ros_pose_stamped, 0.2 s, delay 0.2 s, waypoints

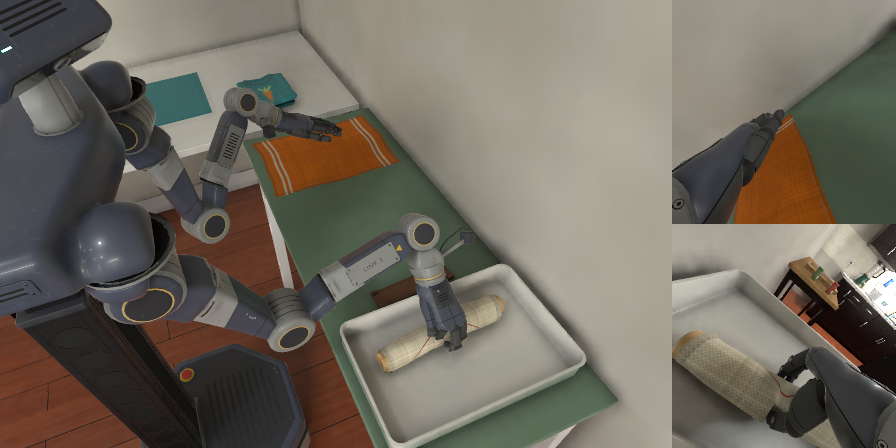R 565 -281 832, 0 0 -100, 3 -100 0, 41, tips 15 13 124, 24 68 126, 6 70 126, -10 42 56, -22 42 51. L 470 303 927, 14 0 -99, -99 -3 -14, 29, tips 55 -104 74, 27 -143 97, 5 -153 102, -17 -145 97, -40 -123 85. Base. Camera 221 -670 1681, 21 66 -72, 93 -36 -6
right_pose: {position: {x: 0.5649, y: -0.2809, z: 0.8320}, orientation: {x: 1.000, y: 0.017, z: 0.001, w: 0.001}}
right_gripper: {position: 0.0413}
right_thumb: {thumb_x: 0.0146, thumb_y: 0.0127, thumb_z: 0.1245}
right_index: {index_x: 0.0245, index_y: 0.0684, index_z: 0.1259}
right_middle: {middle_x: 0.0064, middle_y: 0.0695, middle_z: 0.1257}
right_ring: {ring_x: -0.0100, ring_y: 0.0422, ring_z: 0.0561}
right_little: {little_x: -0.0218, little_y: 0.0416, little_z: 0.0507}
left_pose: {position: {x: 0.4702, y: 0.3030, z: 0.9267}, orientation: {x: -0.716, y: 0.695, z: -0.050, w: 0.051}}
left_gripper: {position: 0.0289}
left_thumb: {thumb_x: 0.0553, thumb_y: -0.1043, thumb_z: 0.0741}
left_index: {index_x: 0.0267, index_y: -0.1431, index_z: 0.0971}
left_middle: {middle_x: 0.0046, middle_y: -0.1532, middle_z: 0.1020}
left_ring: {ring_x: -0.0174, ring_y: -0.1449, ring_z: 0.0973}
left_little: {little_x: -0.0400, little_y: -0.1229, little_z: 0.0855}
base: {forward: 0.0000, left: 0.0000, turn_left: 0.000}

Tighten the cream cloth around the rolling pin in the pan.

right_pose: {position: {x: 0.5651, y: -0.2684, z: 0.8323}, orientation: {x: 1.000, y: 0.011, z: 0.001, w: -0.003}}
right_gripper: {position: 0.0273}
right_thumb: {thumb_x: 0.0159, thumb_y: 0.0323, thumb_z: 0.1216}
right_index: {index_x: 0.0233, index_y: 0.0597, index_z: 0.1239}
right_middle: {middle_x: 0.0061, middle_y: 0.0605, middle_z: 0.1226}
right_ring: {ring_x: -0.0099, ring_y: 0.0430, ring_z: 0.0553}
right_little: {little_x: -0.0213, little_y: 0.0412, little_z: 0.0513}
left_pose: {position: {x: 0.4707, y: 0.3033, z: 0.9265}, orientation: {x: -0.716, y: 0.695, z: -0.050, w: 0.051}}
left_gripper: {position: 0.0293}
left_thumb: {thumb_x: 0.0551, thumb_y: -0.1044, thumb_z: 0.0740}
left_index: {index_x: 0.0266, index_y: -0.1432, index_z: 0.0970}
left_middle: {middle_x: 0.0046, middle_y: -0.1534, middle_z: 0.1014}
left_ring: {ring_x: -0.0173, ring_y: -0.1453, ring_z: 0.0964}
left_little: {little_x: -0.0402, little_y: -0.1221, little_z: 0.0854}
base: {forward: -0.0001, left: -0.0001, turn_left: 0.000}
